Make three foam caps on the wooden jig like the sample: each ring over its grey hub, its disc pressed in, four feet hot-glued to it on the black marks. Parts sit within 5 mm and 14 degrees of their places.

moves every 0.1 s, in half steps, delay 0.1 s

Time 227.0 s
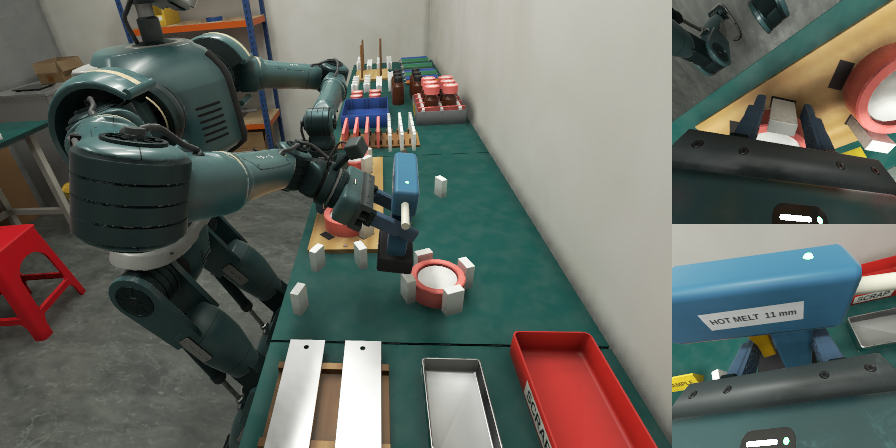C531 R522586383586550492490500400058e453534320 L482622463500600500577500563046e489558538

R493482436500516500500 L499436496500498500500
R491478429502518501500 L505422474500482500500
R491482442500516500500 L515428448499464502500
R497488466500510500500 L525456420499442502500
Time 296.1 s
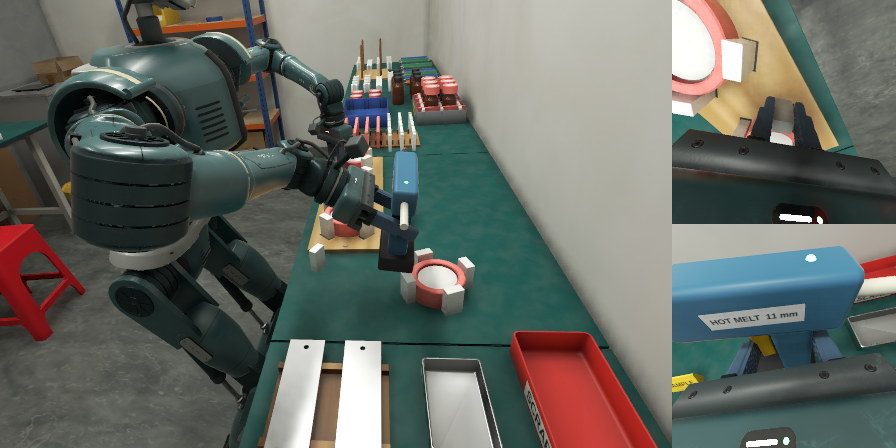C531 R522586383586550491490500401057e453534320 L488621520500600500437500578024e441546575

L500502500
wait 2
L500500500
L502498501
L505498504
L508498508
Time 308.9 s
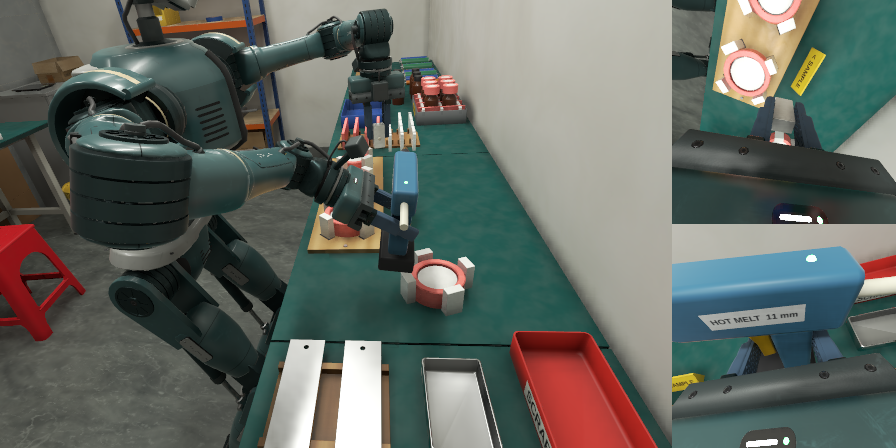C531 R522586383586550492490500400058e453533320 L512579465500600499599500516025e491535537

L470536608502480501500
L470536608500480500500
L472534608500480500500
L470534608502480501500e409512580
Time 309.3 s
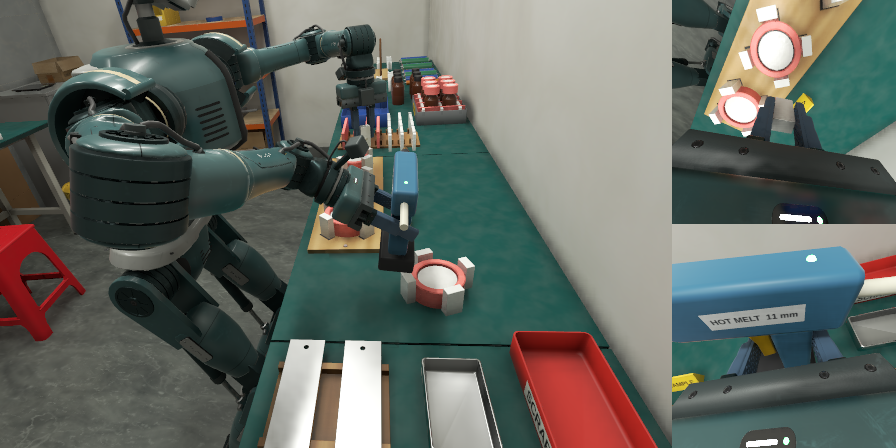C531 R522586383586550492490500400058e453533320 L506587489500600499595500531025e475540558

L470536606502478501500e403506570
L470534606500478500500e400512561
L470534608500480500500
L472534608500480500500
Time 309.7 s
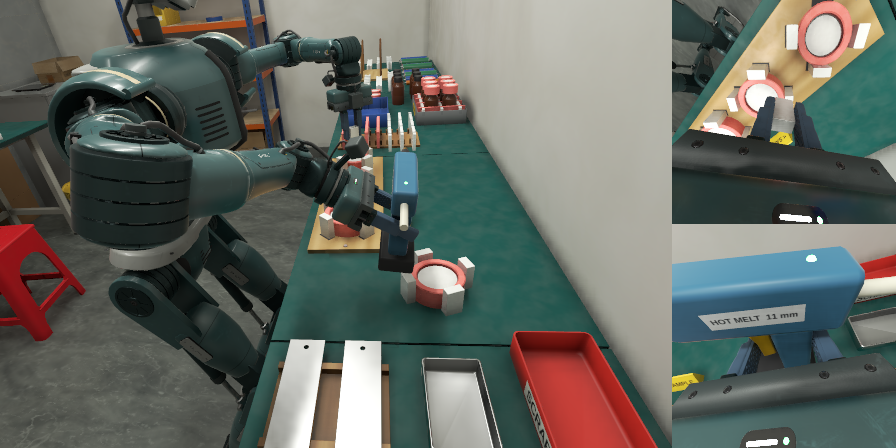C531 R522586383586550492490500400058e453533320 L499595513500600499589500546025e451543572

L471536610502480501500
L470536608502480501500
L472542598500482500500
L476550585500484500500
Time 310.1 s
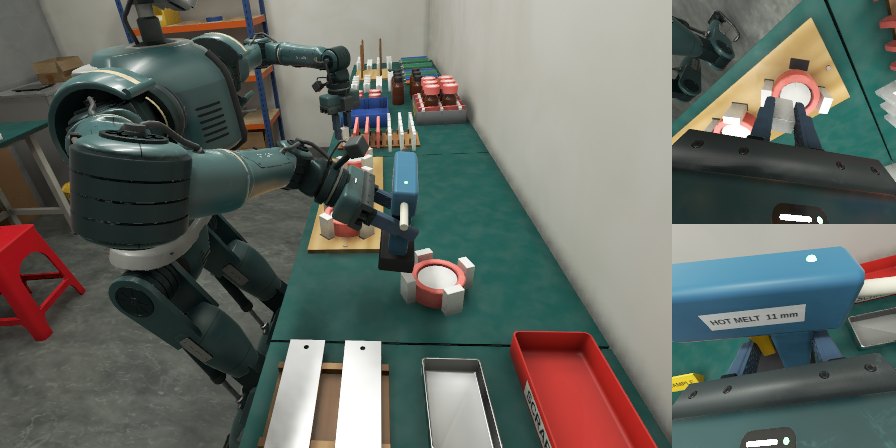C531 R522586383586550492490500400058e453533320 L492604536500600499581500559025e429542577

L484560556502490501500
L492568527502494501500
L499556510
L501540502
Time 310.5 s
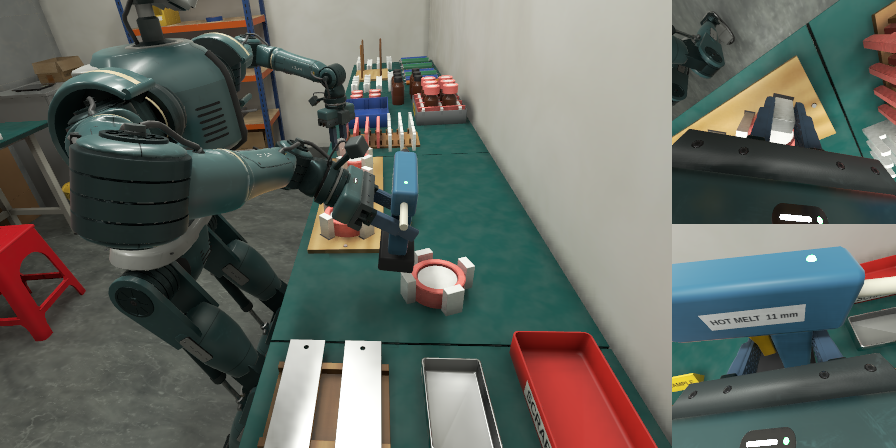C531 R522586383586550492490500400058e453533320 L490617544500600500577500564025e425541577

L501528498
L499524498
L500514500
hold
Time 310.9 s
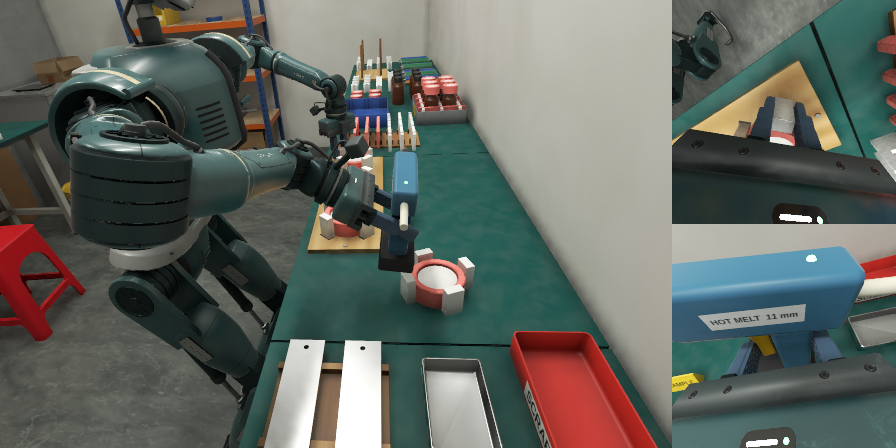C531 R522586383586550492490500400058e453533320 L490622544500600500577500564025e427542577

hold
L500500500
L501498498
L506498493
L513500491
L511500491
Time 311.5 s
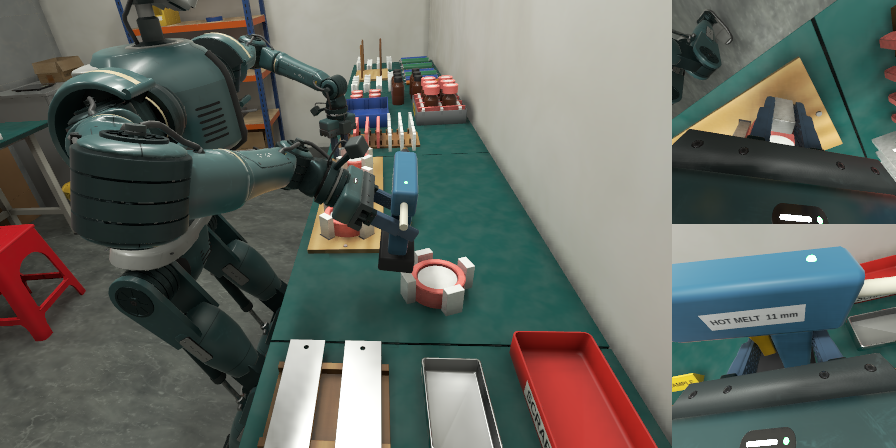C531 R522586383586550492490500400058e453533320 L491622543500600500577500564025e429542577

L506500493
L503500497
hold
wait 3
L501500498498502499521
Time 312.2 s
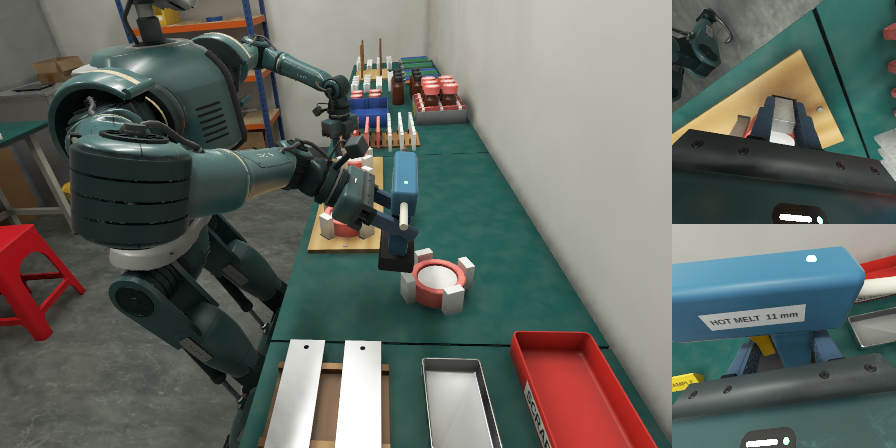C531 R522586383586550492490500400058e453533320 L492622542500600500577500564025e430543577

hold
L500500500500500500500
hold
hold
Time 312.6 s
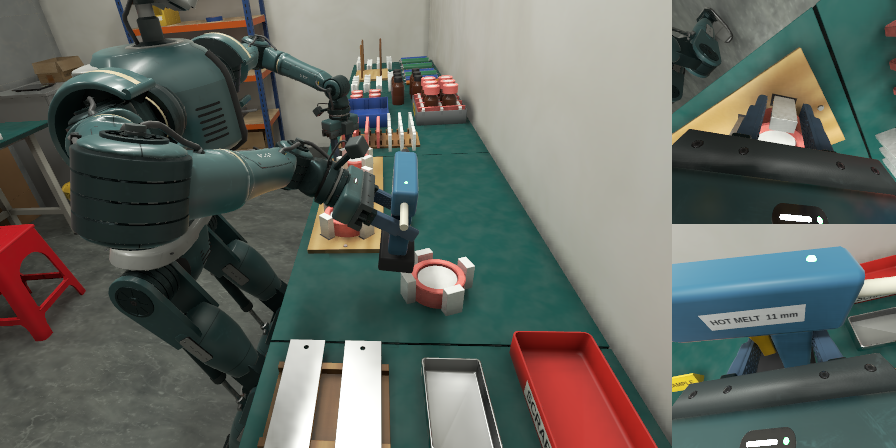C531 R522586383586550492490500400058e453533320 L492622542500600499578500563046e430543577

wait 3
R511500528498498499500 L499474502
R526502557496496499500 L500444500
R537504583496496501500 L505422495
R543504597496496501500 L512410487
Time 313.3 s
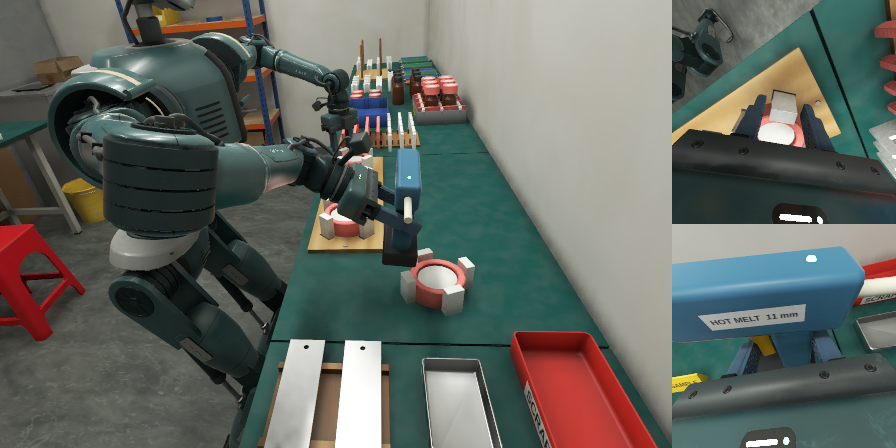C531 R526587391586550492492498400058e465533329 L492613541500600500578500563046e428542577

R546504604494494500500e585498599 L530416467
R547506607494494500500e573500602 L548428449
R547506607494494498500e561504602 L554436442
R546508609494494500500 L551440444
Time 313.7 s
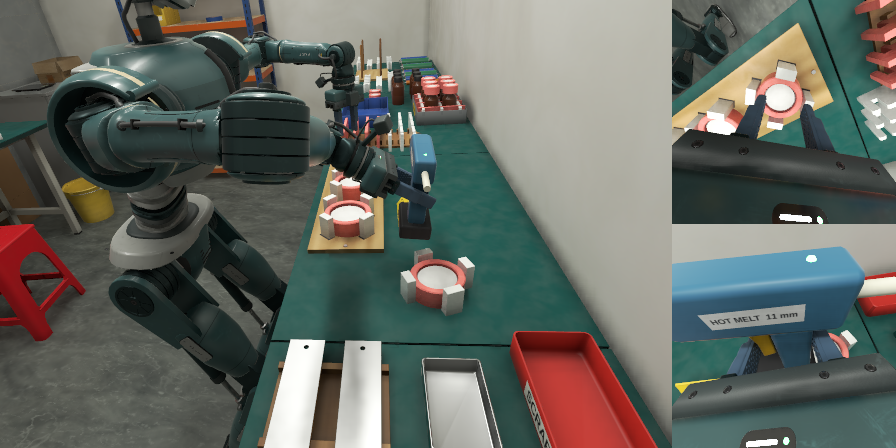C531 R536589415586550493496493400058e482533352 L501596533500600500578500563046e441542575

R544504602496494501500 L539454457
R542508595496494499500 L527468470
R537522575496496499500e513510543 L515482483e523490492
R530536550e512524555
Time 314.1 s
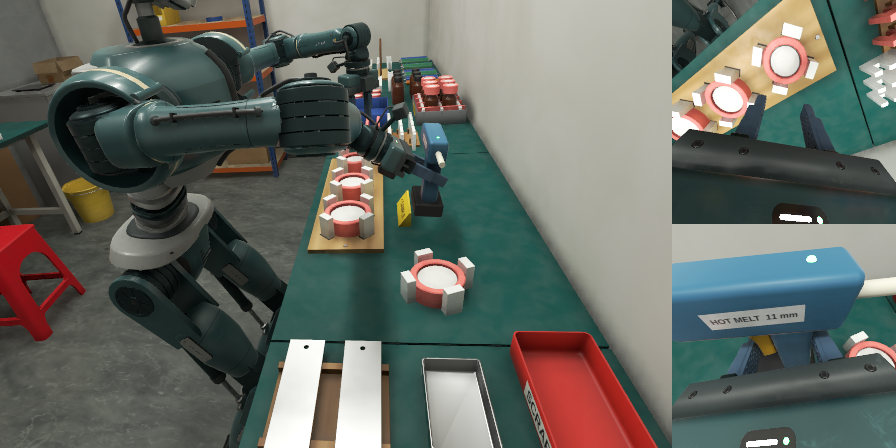C531 R546591437587550494500489401057e489537372 L509586525500600500578500563046e451541572

R525552524498498499500
R519560507498498499500
R513556497
R509546496
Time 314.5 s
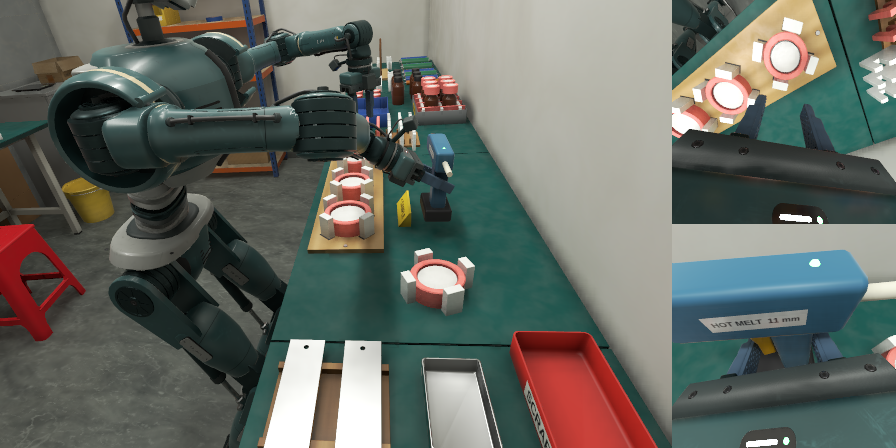C531 R551603442587550494500488401057e490545378 L509586524500600500578500563046e451541572

R505532497
R501520498
R494512498
R490510499
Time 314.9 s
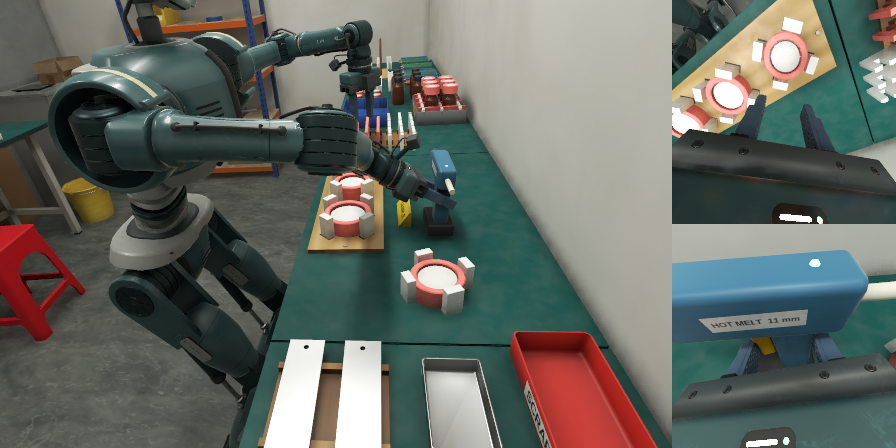C531 R552610442587550494500488401057e490549379 L509586524500600500578500563046e451541572

R487508501
R485508500
R490508499502500501508
R497508497
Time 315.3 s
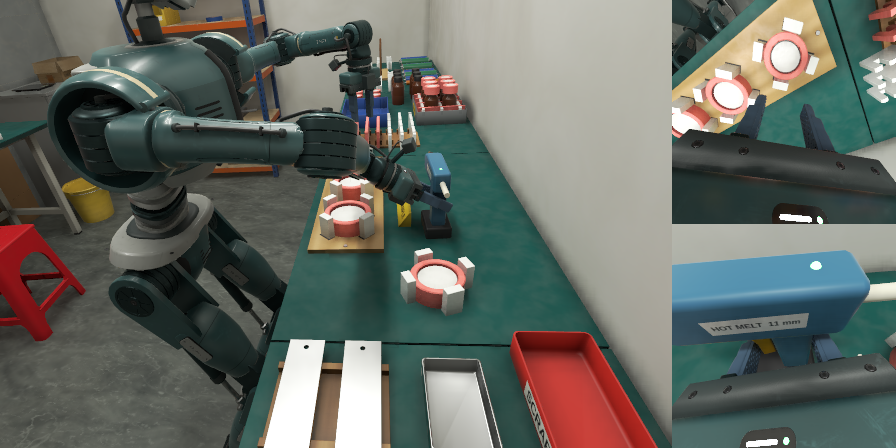C531 R549611442587549494500488401057e490550379 L509586525500600500578500563046e451541572

R499508498499500502500
hold
hold
hold
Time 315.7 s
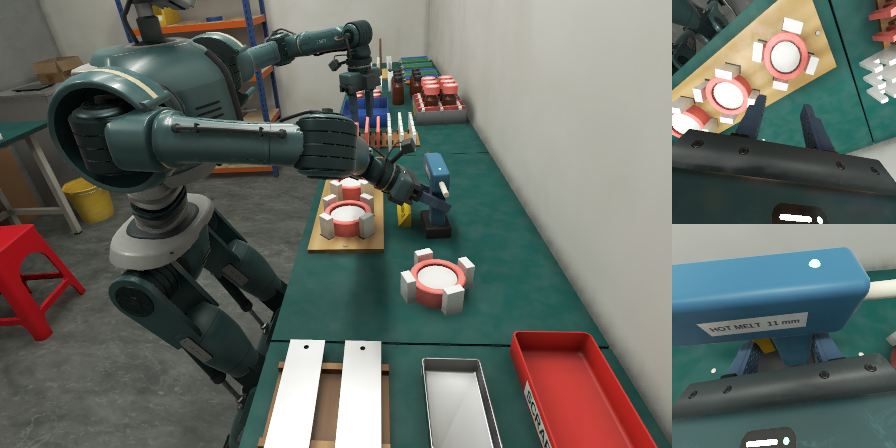C531 R550611442587549495501488401057e490550379 L509586525500600500578500563046e451541572

R497506497
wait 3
R500498500500500500500
hold
hold
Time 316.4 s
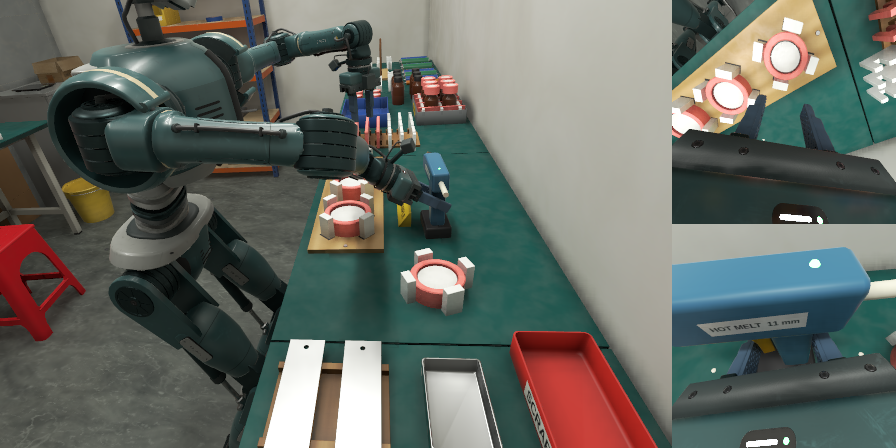C531 R549611442587549495500488401058e490550379 L509586525500600500578500563046e451541572

hold
R500500500500500500516
hold
hold
hold
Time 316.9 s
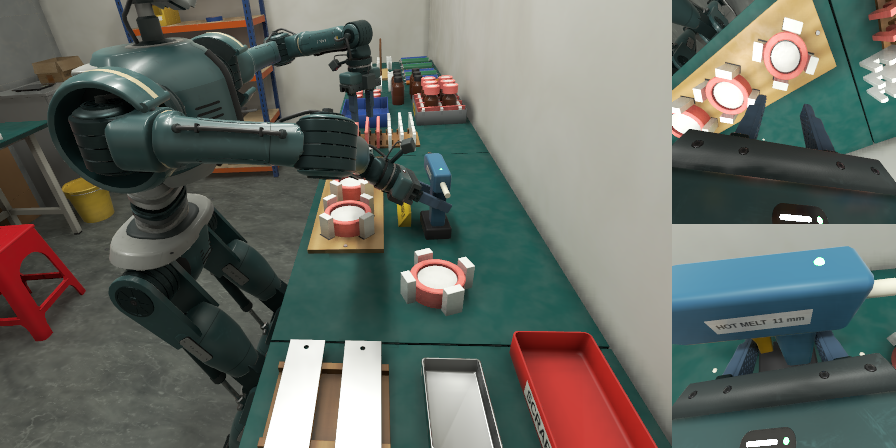C531 R549611443587549495500489401073e490550379 L509586525500600500578500563046e451541572

R501502498502502501514
R503508497508508500500
R503510497510510501500
R502506499506504500500
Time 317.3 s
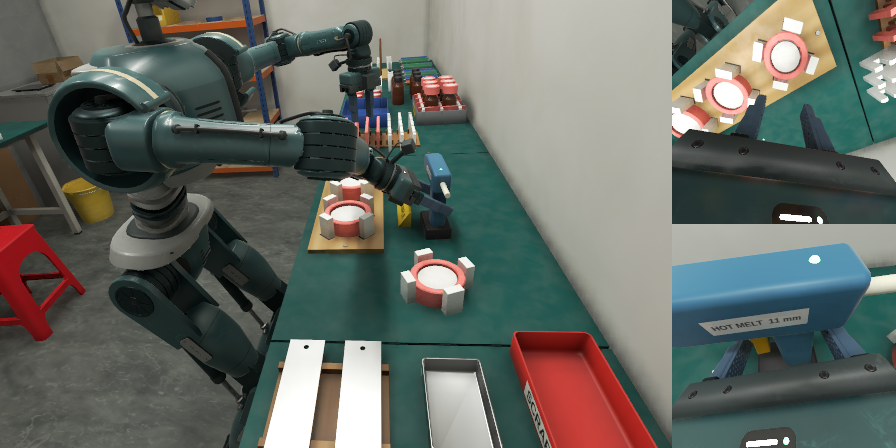C531 R550612442586550493497492400088e489551379 L509586524500600500578500563046e451541572

R491496502
R470484504
R453474505
R445472505
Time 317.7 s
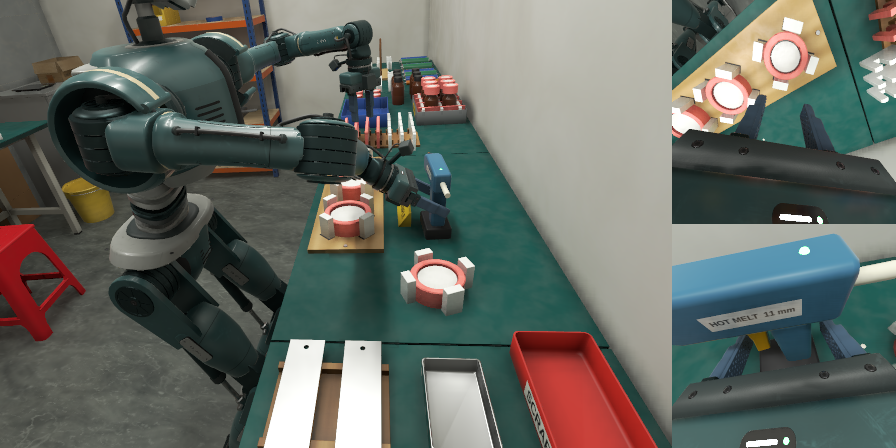C531 R546610442587550493496494400088e489550378 L509586524500600500578500563046e451541572

R443464505
R443450505
R445432505500502500500
R455416504
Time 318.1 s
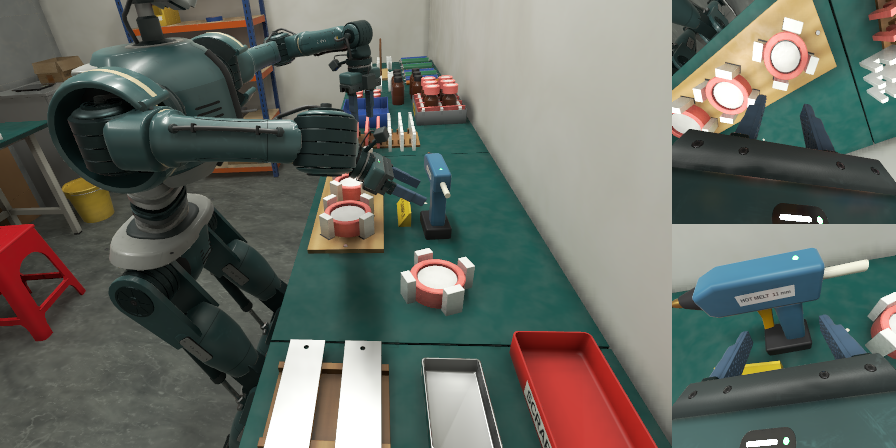C531 R533600443587550494496494400088e490544377 L509586524500600500578500563046e451541572

R466414503
R477430502
R485454502e498466499
R494478500e499478498
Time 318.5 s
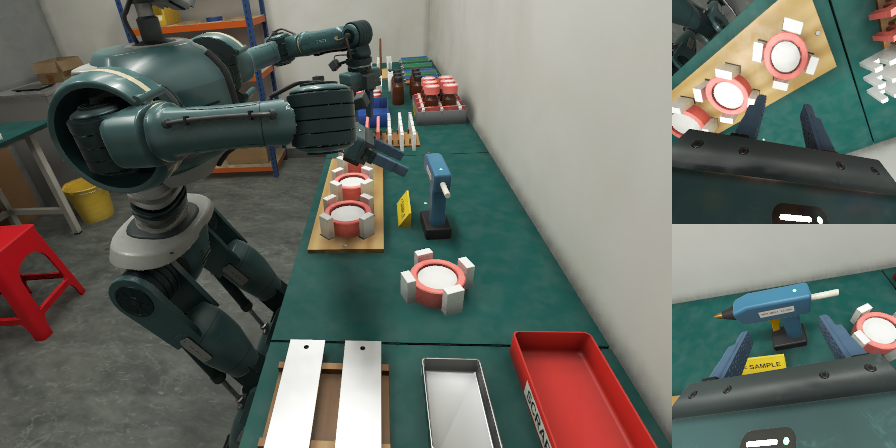C531 R526584444586550493495494400088e489536376 L509586524500600500578500563046e451541572

Re500496500
hold
hold
hold
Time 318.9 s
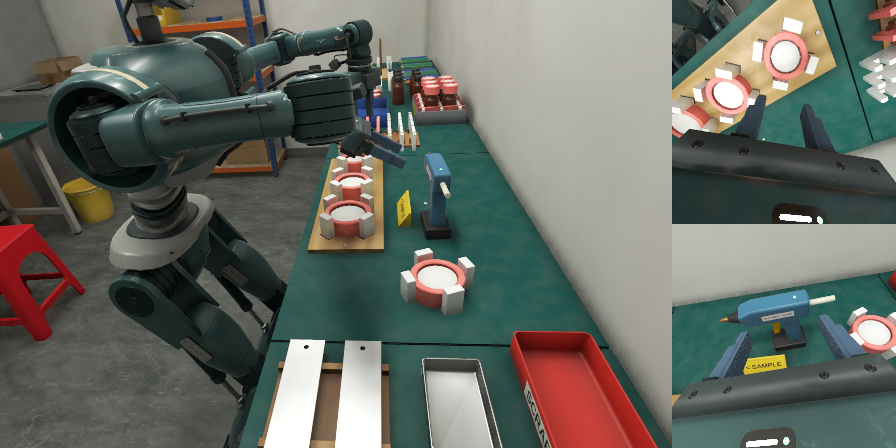C531 R525582444586550493495494400088e489535376 L509586524500600500578500563046e451541572

hold
hold
hold
hold
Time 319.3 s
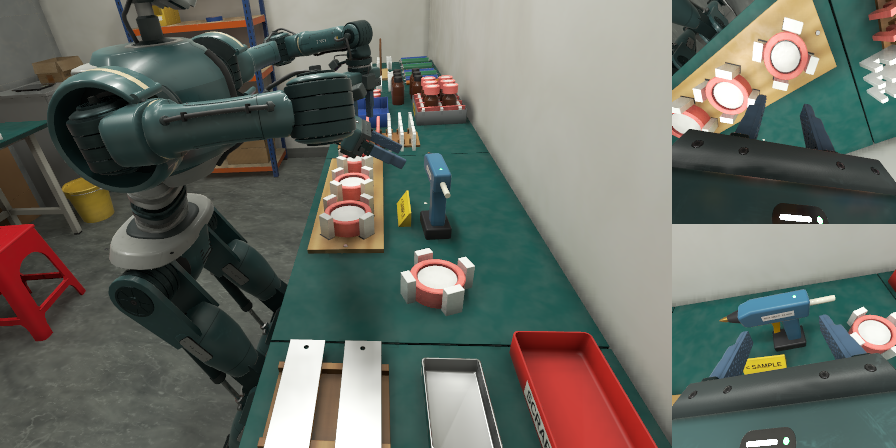C531 R525582444587550493495494400088e489535376 L509586524500600500578500563046e451541572

hold
hold
hold
hold
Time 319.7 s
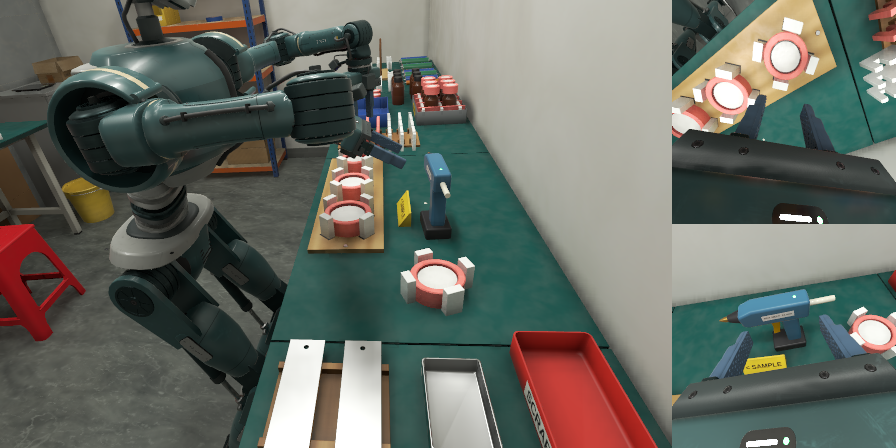C531 R525582444586550493495494400088e489535376 L509586524500600500578500563046e451541572

done
